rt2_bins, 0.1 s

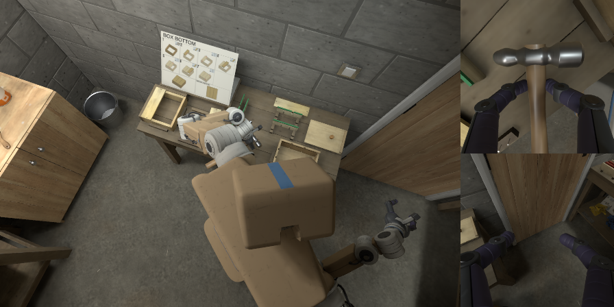R 514 -212 373, 81 12 -57, 14 -99 0, 59, tips 0 -38 146, 0 38 147. L 223 400 98, 17 0 -99, 0 -100 0, 17, tips 0 17 145, 0 -17 146. Base. Camera -96 23 1385, 15 28 -95, 86 -51 -1

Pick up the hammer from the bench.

0 128 128 128 128 128 128 136 128 128 128 128 128 128 131 130 127 130 128 144 250 128 128 128 128 128 128 128 128 128
